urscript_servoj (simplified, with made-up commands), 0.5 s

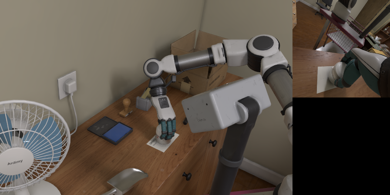R joints 6 70 69 90 -36 88 -121, 690 197 46, 1 0 -100, -98 -20 -1, 54, tips 14 13 124, 21 82 125, 4 82 125, -13 78 122. Camera -189 501 781, 82 -20 -54, -19 -98 8
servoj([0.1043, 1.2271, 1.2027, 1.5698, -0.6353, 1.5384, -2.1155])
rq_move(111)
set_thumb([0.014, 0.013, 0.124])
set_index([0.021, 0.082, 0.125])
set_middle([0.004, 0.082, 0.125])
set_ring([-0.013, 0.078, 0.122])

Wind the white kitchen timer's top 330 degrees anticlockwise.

servoj([0.3190, 1.1147, 1.1393, 1.8167, -0.4401, 0.8880, -1.4968])
rq_move(151)
set_thumb([0.019, 0.053, 0.113])
set_index([0.021, 0.057, 0.120])
set_middle([0.005, 0.069, 0.123])
set_ring([-0.012, 0.076, 0.122])
